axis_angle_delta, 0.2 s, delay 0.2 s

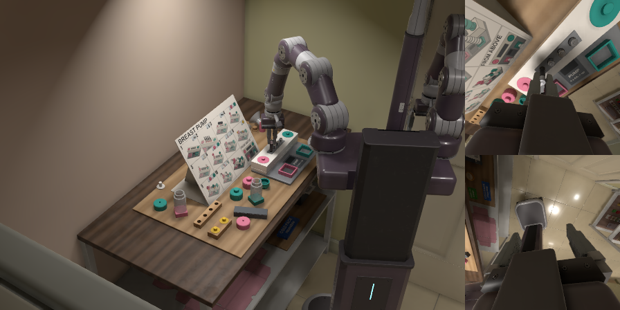R 289 -198 1140, 0 0 -100, 0 -100 0, 94. L 407 379 978, 0 0 -100, 11 -99 0, 13. Base. Camera -1484 383 2250, 81 7 -58, 9 -100 0

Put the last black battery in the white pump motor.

right position: 0.0 0.0 0.0; rotation: 0.52 -0.86 -0.01 0.1
left position: -0.1 -0.1 -0.5; gripper: 0.9
base: 0.0 0.0 0.0
